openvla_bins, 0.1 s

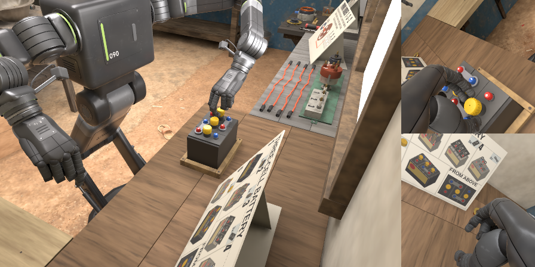R -266 86 596, -1 79 61, 81 36 -46, 20, tips 15 22 124, 15 72 126, 6 44 74, -10 41 66, -21 39 59. L 68 -79 959, -1 79 62, 72 -42 55, 31, tips 15 -23 124, 23 -70 125, 6 -70 125, -10 -40 66, -21 -39 59. Base. Camera 671, 2 -80 -61

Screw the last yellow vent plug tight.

128 128 128 128 128 128 54 128 128 128 128 128 128 128 128 128 128 128 128 128 128 128 128 128 127 128 110 114 83 128 128 128 128 128 128 128 128 128 128 128 128 128 128 128 128 128 128
